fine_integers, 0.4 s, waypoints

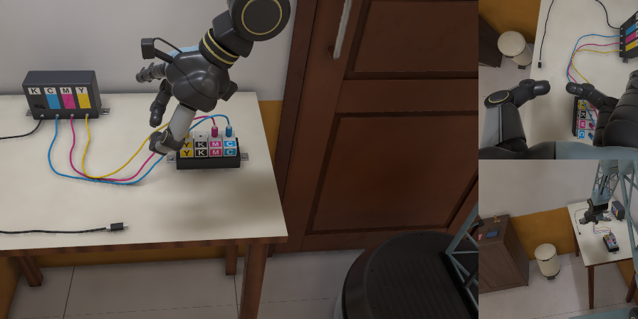R 813 -13 172, 57 0 -82, 7 -100 5, 26, tips 0 -26 157, 30 125 156, 0 24 160, -30 125 157. Base. Camera 744 563 634, -10 -73 -67, -99 9 5
81282,-1274,17194,29672,1222,9369,2638,0,-2617,15747,3034,12508,15645,0,2352,16031,-3034,12457,15674,0,0,0

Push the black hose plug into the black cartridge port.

88444,4555,14251,30901,1657,2285,2678,0,-2606,15755,3034,12540,15610,0,2428,16053,-3034,12449,15683,-22,1,1
